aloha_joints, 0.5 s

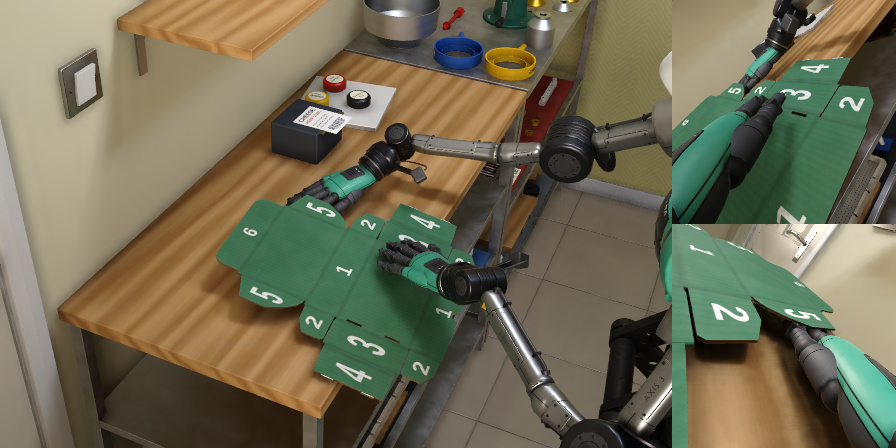R joints 58 10 -8 32 71 -58 -76, 701 -147 804, 22 34 -92, 59 70 40, 28, tips 55 104 75, 27 141 100, 4 153 102, -18 145 97, -39 121 88. L joints 26 32 -46 113 28 -46 16, 475 -6 821, 20 -25 -95, -74 60 -31, 30, tips 56 -104 75, 27 -143 97, 5 -153 102, -18 -145 97, -39 -121 88. Torso joints 250. Base. Camera 253 1206 1863, 25 -77 -59, -95 -32 2
[0.462, 0.567, -0.796, 1.969, 0.490, -0.810, 0.276, 0.31, 0.056, -0.104, 0.075, 0.027, -0.143, 0.097, 0.005, -0.153, 0.102, -0.018, -0.145, 0.097, -0.039, -0.121, 0.088, 1.013, 0.167, -0.133, 0.556, 1.248, -1.006, -1.328, 0.30, 0.055, 0.104, 0.075, 0.027, 0.141, 0.100, 0.004, 0.153, 0.102, -0.018, 0.145, 0.097, -0.039, 0.121, 0.088, 0.250, 0.000, 0.000, 0.000]

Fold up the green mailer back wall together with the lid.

[0.419, 0.543, -0.826, 1.855, 0.453, -0.678, 0.242, 0.31, 0.056, -0.104, 0.075, 0.027, -0.143, 0.097, 0.005, -0.153, 0.102, -0.018, -0.146, 0.095, -0.040, -0.124, 0.085, 1.028, 0.164, -0.131, 0.527, 1.252, -1.004, -1.342, 0.29, 0.056, 0.104, 0.075, 0.026, 0.143, 0.097, 0.004, 0.153, 0.102, -0.018, 0.144, 0.098, -0.040, 0.122, 0.086, 0.249, 0.000, 0.000, 0.000]
